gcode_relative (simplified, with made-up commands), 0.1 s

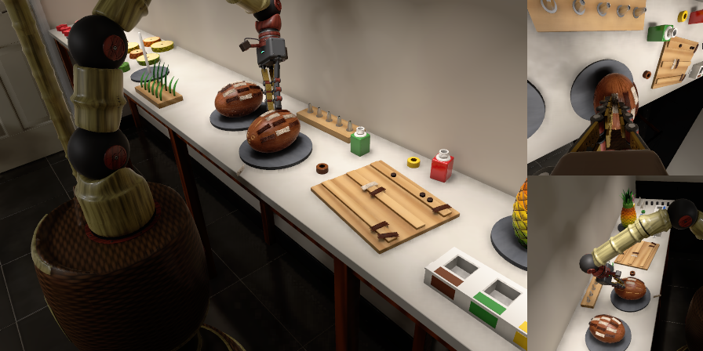R 530 143 974, -24 -51 -83, 14 -86 49, 11. Base. Camera 48 -921 1510, 30 77 -55, 90 -43 -11

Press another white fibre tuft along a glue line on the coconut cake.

G91 G1 X0.0 Y0.0 Z0.0 A0.0 B0.0 C0.0 S18.1
